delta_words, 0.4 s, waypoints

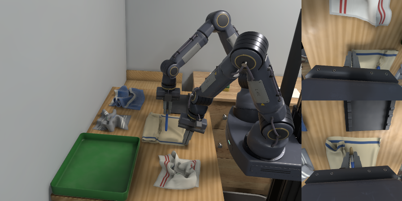R 95 656 1170, 0 100 0, 100 0 -8, 12. L 166 687 966, -21 98 3, -97 -21 13, 2. Base. Camera 706, 1 46 89, 100 -2 0

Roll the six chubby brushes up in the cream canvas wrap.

R down 10 near 5 close 5 L right 0 close 2 B500500500
